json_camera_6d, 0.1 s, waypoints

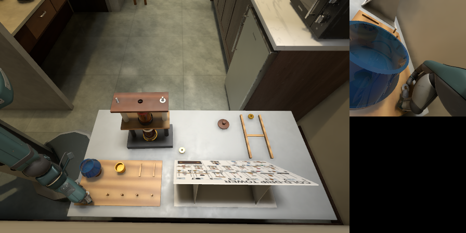R -367 331 710, 3 55 84, 75 54 -38, 9, tips 18 27 106, 18 59 108, 7 44 66. Base. Camera 787, -1 -53 -85
{"arm": {"position": [-0.367, 0.331, 0.710], "rotation": [0.664, -0.637, 0.391, 0.747, 0.545, -0.381], "gripper": 0.009, "thumb": [0.018, 0.027, 0.106], "index": [0.018, 0.059, 0.108], "middle": [0.007, 0.044, 0.066]}, "base": [0.000, 0.000, 0.000]}

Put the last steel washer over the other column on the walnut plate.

{"arm": {"position": [-0.366, 0.320, 0.694], "rotation": [0.658, -0.642, 0.394, 0.753, 0.539, -0.378], "gripper": 0.007, "thumb": [0.018, 0.027, 0.105], "index": [0.019, 0.054, 0.106], "middle": [0.007, 0.044, 0.067]}, "base": [0.000, 0.000, 0.000]}
